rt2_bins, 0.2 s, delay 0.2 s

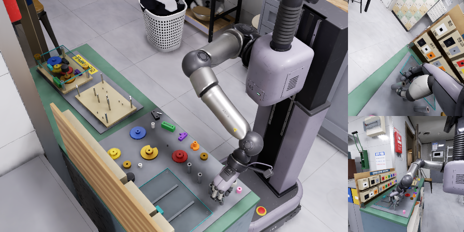R 416 228 53, 0 0 -100, 99 11 0, 16, tips 13 25 104, 20 53 105, 5 54 105, -9 34 56. Base. Camera 845 648 1054, -35 -58 -74, -85 52 0

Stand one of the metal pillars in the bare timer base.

0 128 128 128 128 128 128 243 128 130 128 128 125 127 128 126 128 128 128 128 128 128 128
